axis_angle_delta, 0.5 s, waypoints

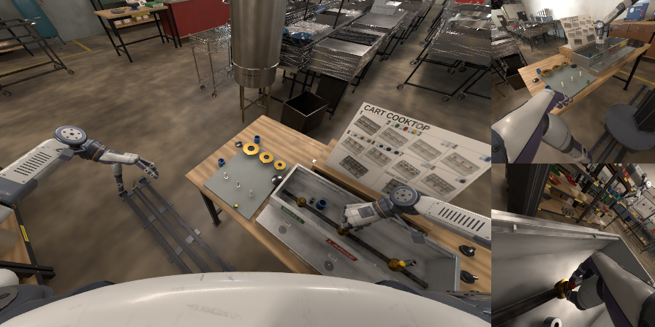R 324 -399 861, -1 0 -100, -5 100 0, 4, tips 14 33 124, 16 59 125, 7 44 64, -10 41 57, -21 41 52. L 442 391 1012, -44 -23 -87, -47 88 0, 96, tips 15 12 123, 21 -106 124, 4 -106 125, -13 -107 122, -28 -104 102. Base. Head 0 52. Camera 125 0 1525, 62 0 -79, 0 -100 0

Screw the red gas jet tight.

right position: -0.1 0.0 0.1; rotation: 0.01 -0.01 -1.00 12.9; gripper: 1.4; thumb: 0.0 -0.7 0.0; index: 0.0 0.8 0.0; middle: 0.0 -0.1 0.7; ring: 0.1 -0.1 0.3; little: 0.1 -0.1 0.4
left position: 0.0 0.0 0.0
base: 0.0 0.0 0.0
